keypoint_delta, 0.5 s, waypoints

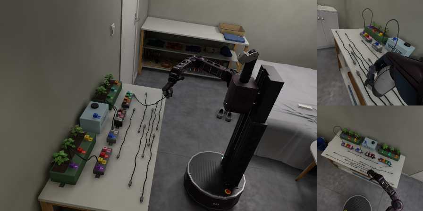R 176 884 1377, 23 89 -40, -86 0 -50, 0, tips 16 39 84, 16 41 93, 5 37 51, -9 36 47, -18 35 43. Base. Camera 1075, 7 57 82, 99 -12 0

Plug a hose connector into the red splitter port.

R502499503499500499499500499t500502501i503485487m501501502r500499500l500500500 B509536500
